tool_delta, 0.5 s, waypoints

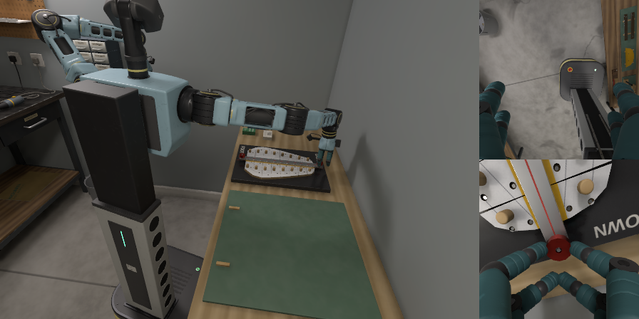R 417 619 978, 7 100 -4, 43 0 90, 20, tips 18 -18 131, 19 18 131, -19 5 127, -19 -6 127. L -425 385 1191, 0 100 0, 94 0 -35, 112, tips 19 66 131, 19 -66 131, -19 -66 131, -19 66 131. Base. Camera 678, 3 54 84, 100 -5 0

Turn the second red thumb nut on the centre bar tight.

R500501500499499496506t500496500i500504500m500504501r500496501 L500500500500500500500 B500500500
